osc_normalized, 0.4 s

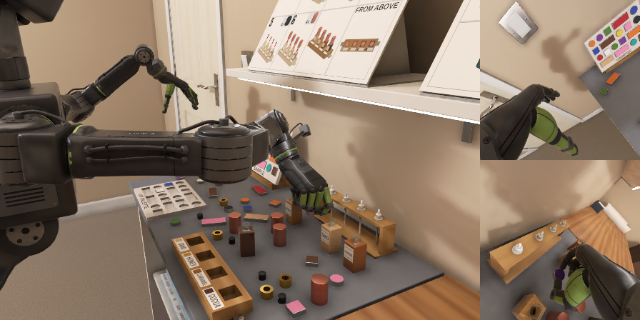R 586 -229 55, 1 1 -100, 30 -95 -1, 11, tips 18 28 106, 18 65 107, 6 45 63, -10 43 56, -22 41 51. L 480 449 215, 1 0 -100, -100 0 -1, 96, tips 15 12 123, 21 -106 124, 4 -106 125, -13 -107 122, -28 -104 102. Base. Camera 127 -876 448, 38 87 -31, 91 -42 -4

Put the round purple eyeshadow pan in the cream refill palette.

[-0.339, 0.374, 0.186, 0.079, -0.038, 0.366, 1.00, 0.000, 0.000, 0.000, 0.000, 0.000, 0.000, 0.000, 0.000, 0.000, 0.000, 0.000, 0.000, 0.000, 0.000, 0.000, -0.001, 0.001, 0.000, 0.000, 0.000, 0.000, -1.00, 0.000, 0.000, 0.000, 0.000, 0.000, 0.000, 0.000, 0.000, 0.000, 0.000, 0.000, 0.000, 0.000, 0.000, 0.000, 0.000, 0.000, 0.000]
